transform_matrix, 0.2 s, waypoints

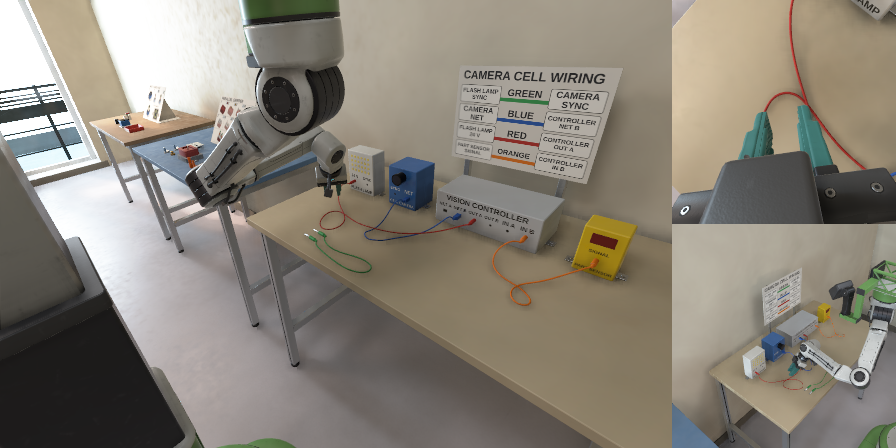R 665 347 107, 35 43 -84, 79 -62 1, 28. Base. Camera -10 -462 595, 55 66 -51, 73 -68 -8
matrix: 0.514 0.785 0.346 0.665 0.658 -0.619 0.428 0.347 0.550 0.008 -0.835 0.107; gripper: 0.028
base: 0.000 0.000 0.000

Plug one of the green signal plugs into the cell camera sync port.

matrix: 0.277 0.940 0.199 0.603 0.763 -0.342 0.549 0.309 0.585 0.000 -0.811 0.087
